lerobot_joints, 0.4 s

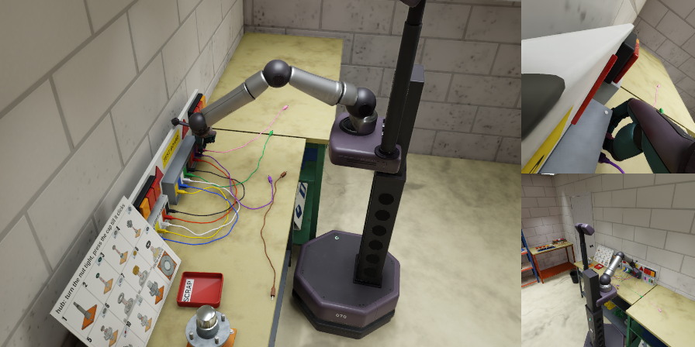R joints -20 67 -3 56 142 -67 -53, 687 89 923, 12 0 -99, 5 -100 0, 9, tips 10 34 124, 24 57 125, 7 58 125, -10 43 56, -22 42 51. Torso joints 768. Base. Camera 54 1603 2070, 19 -76 -62, -97 -24 0
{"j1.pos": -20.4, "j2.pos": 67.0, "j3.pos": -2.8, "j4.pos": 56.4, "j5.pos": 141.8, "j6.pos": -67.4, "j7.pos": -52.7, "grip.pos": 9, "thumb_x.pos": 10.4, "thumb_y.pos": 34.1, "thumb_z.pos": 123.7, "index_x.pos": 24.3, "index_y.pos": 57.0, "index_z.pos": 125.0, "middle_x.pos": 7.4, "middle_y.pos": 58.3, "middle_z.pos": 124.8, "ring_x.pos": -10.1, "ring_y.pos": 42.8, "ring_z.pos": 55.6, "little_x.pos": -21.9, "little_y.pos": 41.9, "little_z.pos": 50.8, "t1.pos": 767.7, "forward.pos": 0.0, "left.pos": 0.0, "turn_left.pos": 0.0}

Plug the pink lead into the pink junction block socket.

{"j1.pos": -20.4, "j2.pos": 66.4, "j3.pos": -2.9, "j4.pos": 57.6, "j5.pos": 141.5, "j6.pos": -66.4, "j7.pos": -52.2, "grip.pos": 14, "thumb_x.pos": 9.9, "thumb_y.pos": 32.4, "thumb_z.pos": 123.5, "index_x.pos": 24.3, "index_y.pos": 61.0, "index_z.pos": 125.0, "middle_x.pos": 6.7, "middle_y.pos": 60.7, "middle_z.pos": 124.6, "ring_x.pos": -10.2, "ring_y.pos": 43.0, "ring_z.pos": 55.3, "little_x.pos": -21.2, "little_y.pos": 41.1, "little_z.pos": 51.5, "t1.pos": 767.7, "forward.pos": 0.2, "left.pos": 0.0, "turn_left.pos": 0.0}
